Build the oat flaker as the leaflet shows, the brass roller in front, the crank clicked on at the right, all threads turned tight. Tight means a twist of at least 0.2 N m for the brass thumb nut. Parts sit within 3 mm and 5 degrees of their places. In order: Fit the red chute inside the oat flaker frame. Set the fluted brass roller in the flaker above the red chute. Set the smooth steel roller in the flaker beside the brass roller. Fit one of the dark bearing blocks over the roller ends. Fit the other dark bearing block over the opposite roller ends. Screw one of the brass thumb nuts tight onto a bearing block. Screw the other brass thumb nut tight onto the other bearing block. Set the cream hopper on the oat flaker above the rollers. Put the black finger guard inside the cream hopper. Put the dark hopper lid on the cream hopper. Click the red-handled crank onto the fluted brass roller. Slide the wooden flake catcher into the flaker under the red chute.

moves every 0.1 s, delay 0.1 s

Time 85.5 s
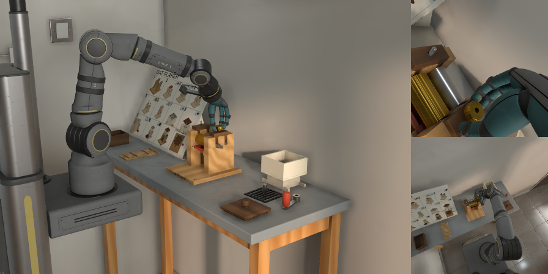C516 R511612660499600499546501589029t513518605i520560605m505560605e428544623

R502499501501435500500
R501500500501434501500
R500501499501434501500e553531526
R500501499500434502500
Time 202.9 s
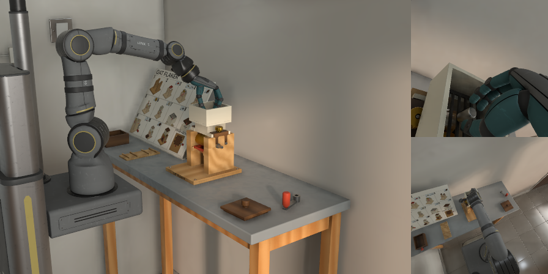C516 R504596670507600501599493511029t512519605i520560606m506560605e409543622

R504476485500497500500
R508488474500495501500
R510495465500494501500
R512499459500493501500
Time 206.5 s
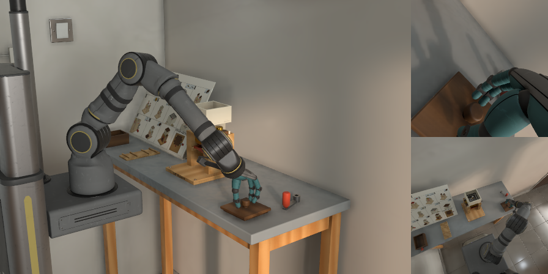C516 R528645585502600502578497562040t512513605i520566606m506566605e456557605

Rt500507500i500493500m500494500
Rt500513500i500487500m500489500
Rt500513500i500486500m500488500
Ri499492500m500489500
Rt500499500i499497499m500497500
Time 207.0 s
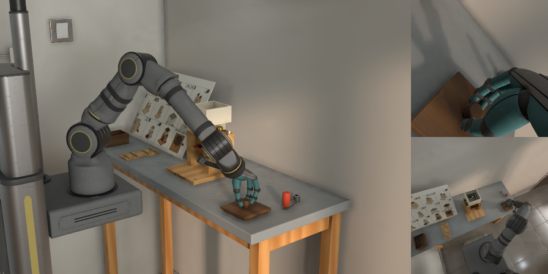C516 R528645585502600502578497562018t512523605i521554606m506555606e456557605

Rt501504498i499495498
Rt501510497i499494498m500498498
hold
Rm500497499
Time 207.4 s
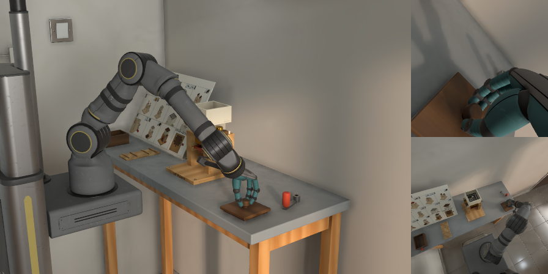C516 R528645585502600502578497562018t512523605i520553606m506554605e456557605

Rm500496499
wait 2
R499492503
R498483508
R495469518499501500500
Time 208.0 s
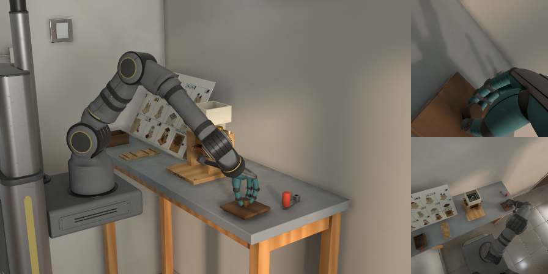C516 R527643586502600502578497562018t512523605i520553606m506554606e454556606

R493459528
R491453538499501500500
R489452543499501500500
R488452546499501501500
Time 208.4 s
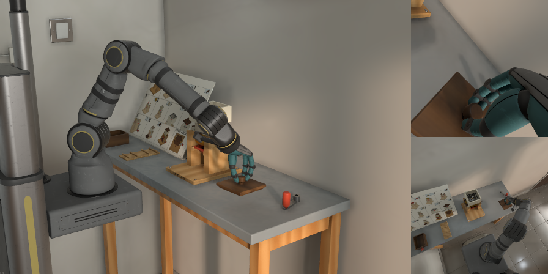C516 R524627598503600500579497561017t512523605i520553606m506554606e441547612

R488452546499501501500
R488452547499501501500
R489452546
R489452546499501500500
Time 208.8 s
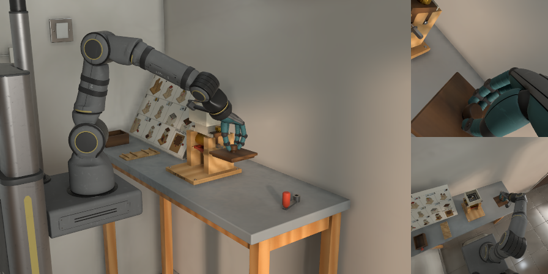C516 R519609615502600499580499560017t512523605i520553606m506554606e426543615

R489453546499501501500
R488452546499501501500
R488452546499501501500
R489452546499501500500
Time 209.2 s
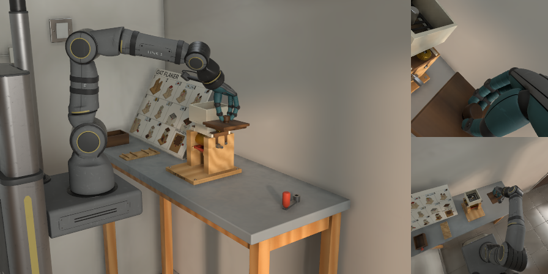C516 R515592632502600497581501559017t512523605i520553606m506554606e417542616

R489454547499501500500
R489461547499501500500
R488470546499501501500
R488488546499501501500
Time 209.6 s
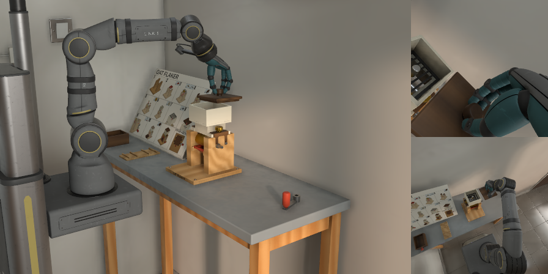C516 R510577649502600495581502558017t512523605i520553606m506554606e415542617

R489505546499501501500
R490521544499501500500
R491528539
R492524530499500500500
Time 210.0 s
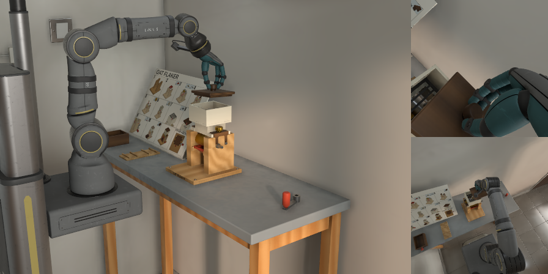C516 R506582665501600493582503557017t512523605i520553606m506554606e415542618

R495514520
R498505510
hold
hold
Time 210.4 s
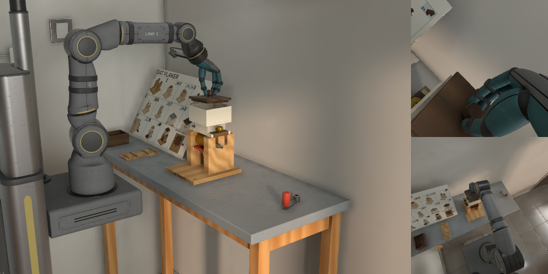C516 R505586671501600493582504557017t512523605i520553606m506554606e416542619

hold
hold
hold
R501500499m499496498
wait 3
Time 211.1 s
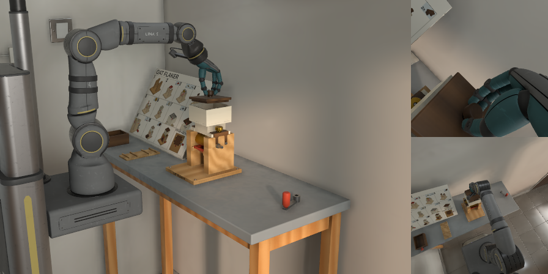C516 R505586670501600493582503557017t512523605i520553606m505554605e416542619

R501501500
R501504500501501501500
R501506500
R501506500
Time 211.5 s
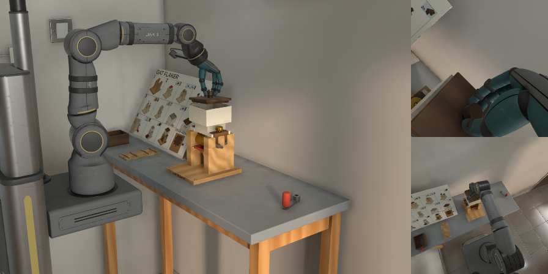C516 R505587671500600494583504556017t512523605i520553606m505554605e416542619

R501504501
R501503502
R501502502
R501502502501500500500
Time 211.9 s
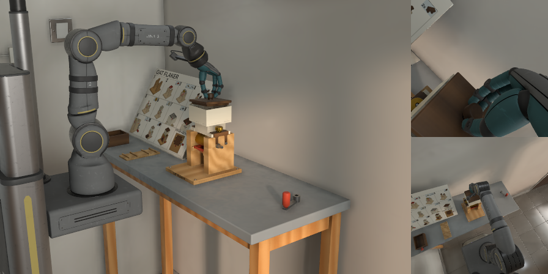C516 R505588671500600494583504556017t512523605i520553606m505554605e417542619

R501503500502500500500
R501503499504500499500
R501504498506500499500
R500504497506500499500
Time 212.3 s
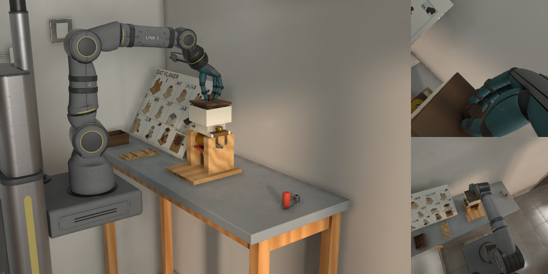C516 R505590671501600498583501556017t512523605i520553606m505554605e416542618

R500504497505500499500
R501503498504500499500
hold
hold
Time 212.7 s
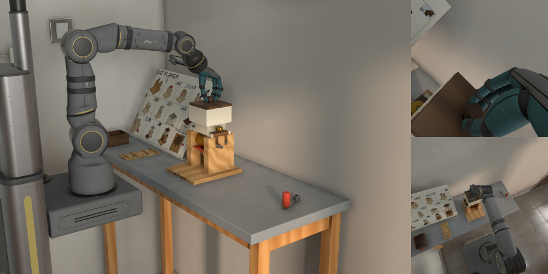C516 R505591671502600504583496556017t512523605i520553606m505554605e414542617

hold
Rt501507498i500497499m500497499
Rt500502500i500499500m500499500
Rt500499500i500501500m500501500
Rt500499500i500501500m500501500
Rt500498500i500502500m500502500
Rt500498500i500503500m500503500
Rt500495500i500507500m500506500
Rt501496500i500507500
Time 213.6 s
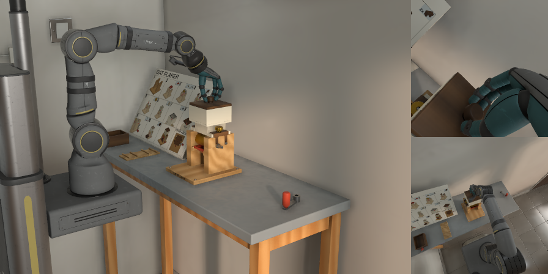C516 R505591671502600504583496556025t512519605i520557606m505558605e414542617

hold
hold
hold
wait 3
R503483496500502500500t500497500i499502500m500504500
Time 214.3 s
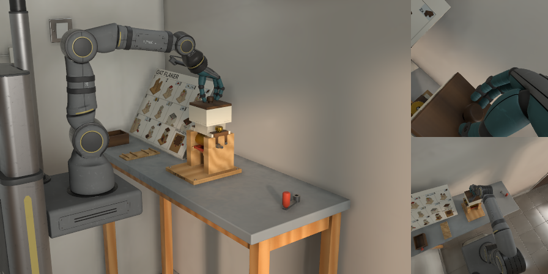C516 R505591671502600504583496556032t513517605i521562606m505561605e414542617

R507468491500505500500
R514469484500510501500
R520482478500514501500
R525493474499516501500
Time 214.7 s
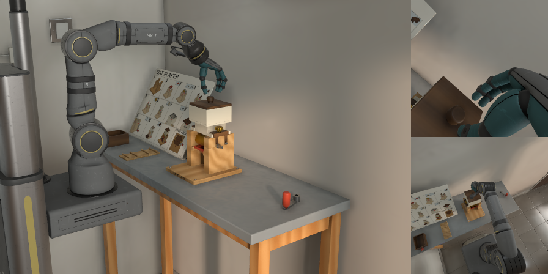C516 R508582667502600503587497549037t513514605i520564606m505565605e415542618

R527498471499518500500
R528500471500518500500
R528500470500519500500
R527500470500519500500
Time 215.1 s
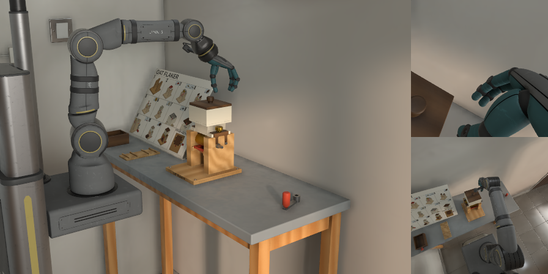C516 R518581656502600503596498529038t513514605i520564606m505565605e420542619

R527500470499519500500
R527500471499518500500
R527500471499518500500
R527501471500518500500
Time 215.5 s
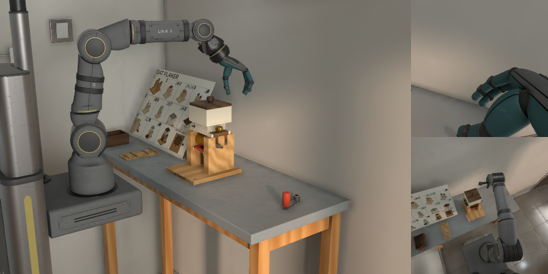C516 R527581645501600502600498505038t513514605i520564606m505565605e427543620

R527502471500519500500
R527508470500519501500
R527517470499519501500
R527531470499518500500
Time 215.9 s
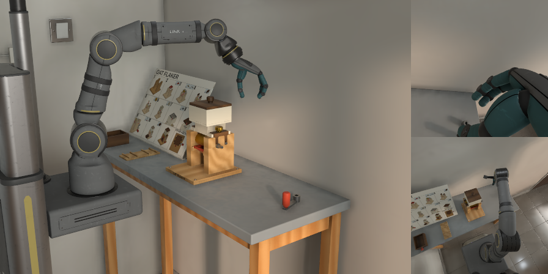C516 R537583635501600502598500481038t513514605i520564606m505565605e436545621

R527543471499518500500
R527550471499518500500
R527553471500518500500e531515500
R527553470500519500500
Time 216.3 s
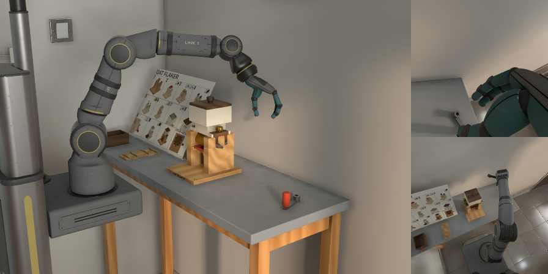C516 R547598624500600501591500459038t512514605i520564606m505565605e446549622

R527554470500519500500
R527554471499518500500
R527553471499518500500
R526552472499518500500
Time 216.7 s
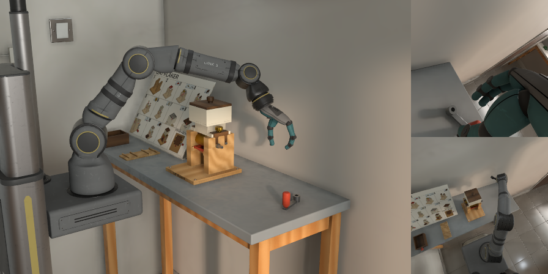C516 R557618613500600501579501439038t512514605i520564606m505565605e460559623

R524548474499517500500
R518538480499513499500
R513526487500508499500
R506513494500504499500
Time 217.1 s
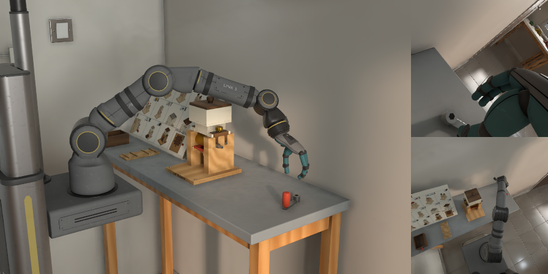C516 R565635604499600500565500424038t512514605i520564606m505565605e470571623

R503505497
hold
hold
hold
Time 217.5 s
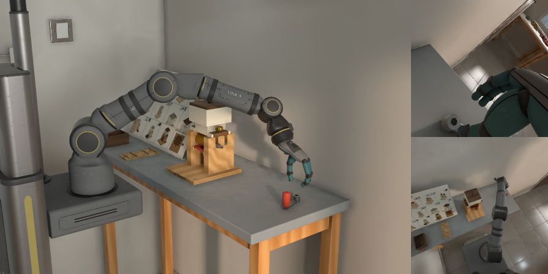C516 R566637603500600500564500423038t512514605i520564606m505565605e471572623

hold
hold
R499499501
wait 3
R500506501500501500500
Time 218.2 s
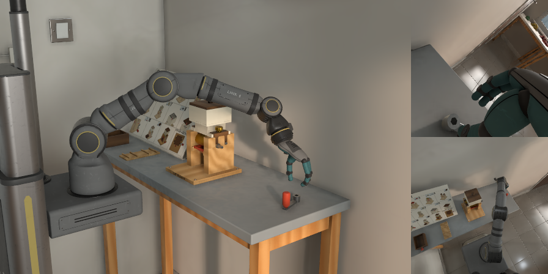C516 R566637603500600500564500423038t512514605i520564606m505565605e471572623

R499514501
R499525501500501500500
R500530501
R500526501
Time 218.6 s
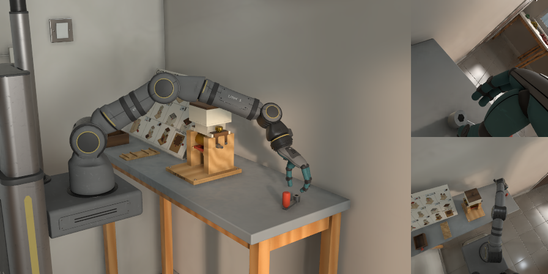C516 R566644603500600500563500422038t512514605i520564606m505565605e472575624

R500517500
R500508499
hold
R500500500
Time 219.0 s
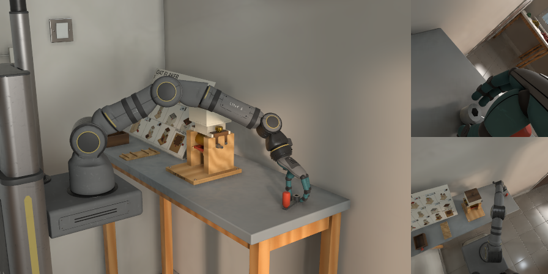C516 R566649603500600500563500422038t512514605i520564606m505565605e473576625

Rt500504500i500496500m500497500
Rt500510500i500490500m500492500
Rt500513500i500487500m500488500
Rt500512500i500492500m500488500
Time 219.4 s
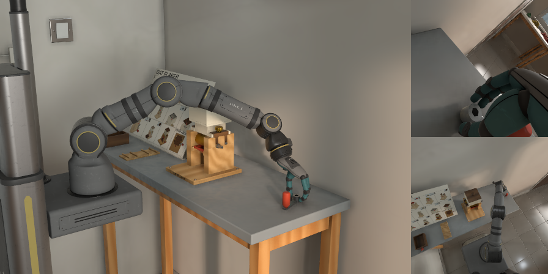C516 R566649603500600500563500422022t513522605i520556606m505558605e473576625

Rt500505500i500493500m500495500
Rt500499499i500497499m500495499
Rt501507497i500494498m500497498
Rt501514495i499493497m500495497
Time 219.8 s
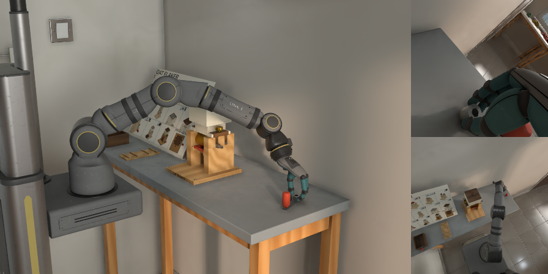C516 R566649603500600500563500422014t512524605i520551606m505552605e473576625

Rt502520494i499492497m500494497
Rt502518494
Rt502517495
Rm500493497
hold
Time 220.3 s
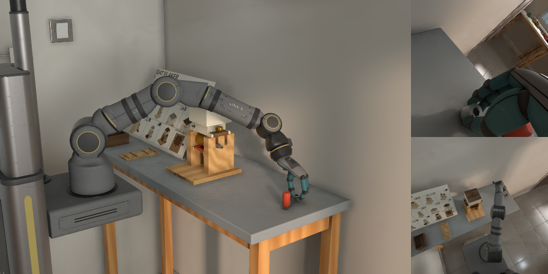C516 R566649603500600500563500422012t513527604i521550605m505552605e473576625

hold
R500485500502499500500
R500469499505497500500
R499451499510494499500
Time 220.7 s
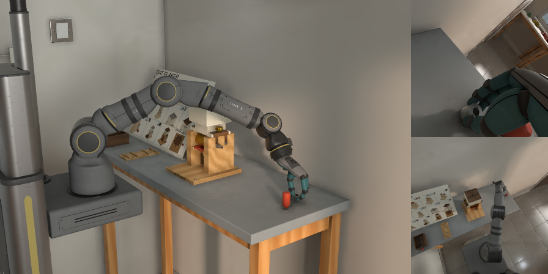C516 R566646603500600501563501422012t513527604i521550605m506553605e472574623

R496441501514490498500
R491436505517488498500
R485439509519487498500
R481453513520487498500
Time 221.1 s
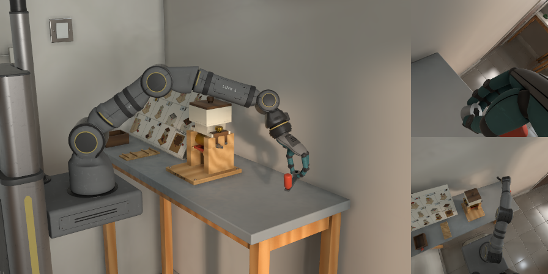C516 R564625605501598519572512432012t513527604i521550605m506553605e464563615

R479470515520487498500
R479486516519487498500
R479495516519487498500
R478500516520487499500
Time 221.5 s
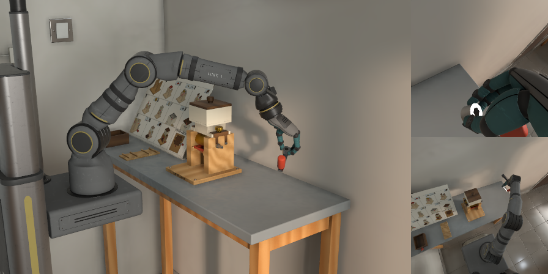C516 R556615611499591542582525449012t513527604i521550605m506553605e455556608

R478502516520487499500
R479502517520487499500e488497478
R479502517520487498500
R479502516520487498500
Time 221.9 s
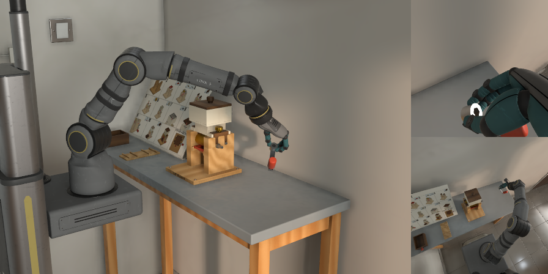C516 R548615617492578562590533470012t513527604i521550605m506553605e451554601

R479502516520487498500
R479502517520487498500
R479502517520487499500
R479502517520487499500
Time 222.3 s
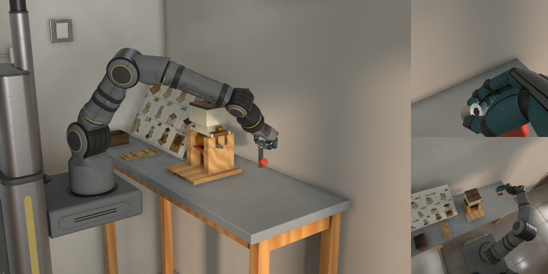C516 R540615624483561577594534494012t513527604i521550605m506553605e449556594

R480502518520487498500
R480502518520487498500
R480502518519487498500
R479502517519488498500
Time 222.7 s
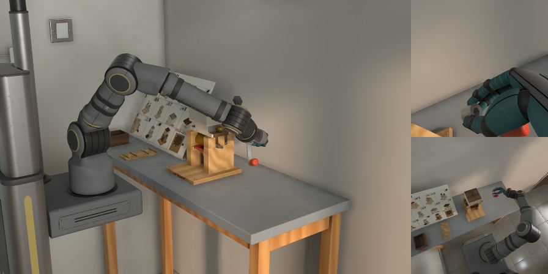C516 R532615631470541586593531518012t513527604i521550605m506553605e449560587

R479502518519488498500
R480503518520487498500t503515494i498492497m499491496
R481505518519487498500
R484519515519487498500
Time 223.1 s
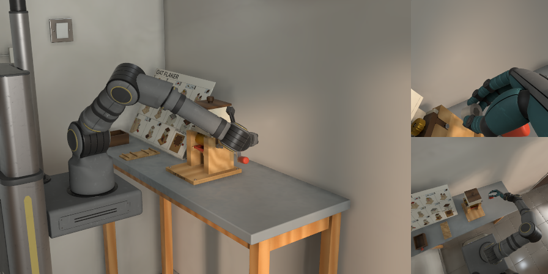C516 R524615637457521588590521539012t513527604i521550605m505553605e452566581

R488531512518488498500
R494533507515490499500
R498524503511493499500
R500513501
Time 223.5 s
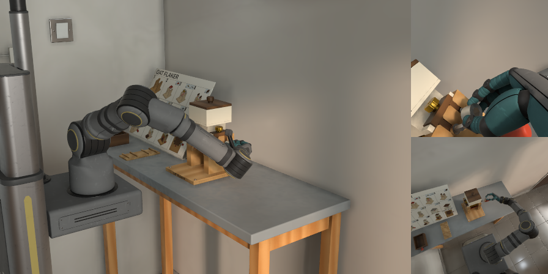C516 R520624641445503583583509555011t514527604i521550605m505552605e460581576

hold
hold
hold
R499499502500500498500
R497499504500500497500
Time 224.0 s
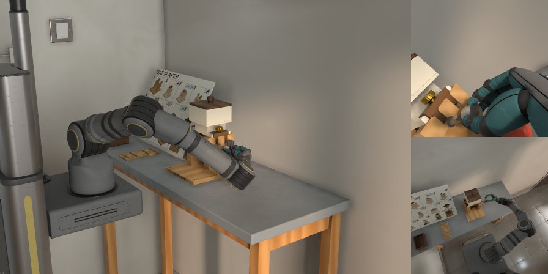C516 R519626641443501582582507557011t514527604i521550605m505552605e461583576

R496499506501501496500
R495499508501501497500
R495500509501501497500
R494500509
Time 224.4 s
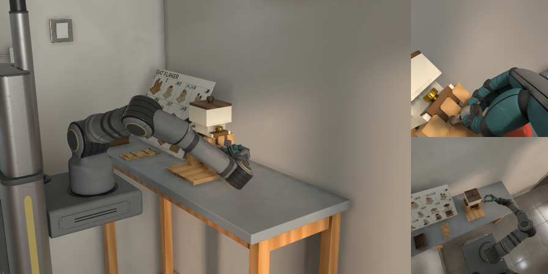C516 R518626643444502583583503556011t514527604i521550605m505552605e460582576

R495500507501500498500
R496499506501500498500t501515495m500493497
R497499505500500499500
R497500505499500501500
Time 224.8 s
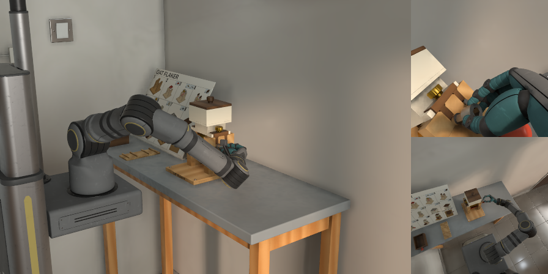C516 R516626646444503583583500556011t514527604i521550605m505552605e460582576

R497500504498500503500
R498500503498500503500
hold
hold
